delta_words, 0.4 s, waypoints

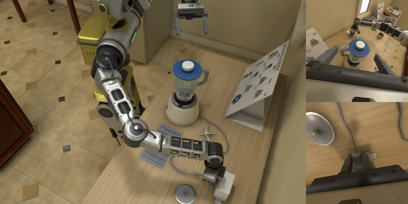R 233 997 403, 13 99 -7, 47 0 88, 27. L 158 625 908, 4 50 -87, -100 0 -5, 110. Base. Camera 1047, -1 77 64, 100 1 0

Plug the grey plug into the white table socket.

R right 14 near 8 tipnear 1 tipright 1 close 12 L right 2 near 2 tipleft 1 B500500500
